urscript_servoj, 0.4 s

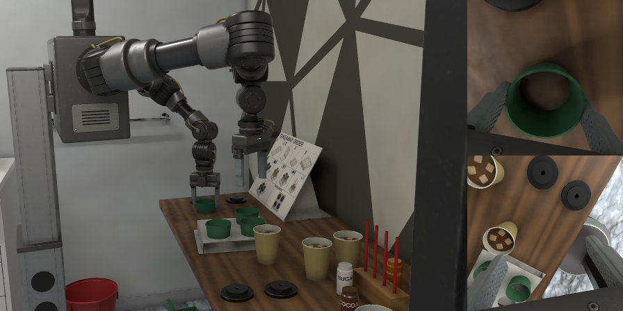R joints 108 51 -116 128 -73 1 43, 415 -330 287, 0 0 -100, -85 -53 0, 93. L joints 75 33 -121 83 -50 -8 14, 498 308 34, 0 -1 -100, 81 -59 1, 79. Torso joints 887. Base. Camera -119 -1550 614, 36 91 -20, 93 -37 -1
servoj([1.8780, 0.8837, -2.0287, 2.2302, -1.2828, 0.0210, 0.7514]) # right
rq_move(40) # right
servoj([1.3100, 0.5842, -2.1090, 1.4542, -0.8641, -0.1412, 0.2519]) # left
rq_move(71) # left
set_torso([0.887])
set_base([0.000, 0.000, 0.0000])

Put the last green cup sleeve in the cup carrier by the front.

servoj([1.8780, 0.8855, -2.0290, 2.2304, -1.2826, 0.0206, 0.7498]) # right
servoj([1.3810, 0.6011, -2.0759, 1.5805, -0.9527, -0.1617, 0.3416]) # left
rq_move(85) # left
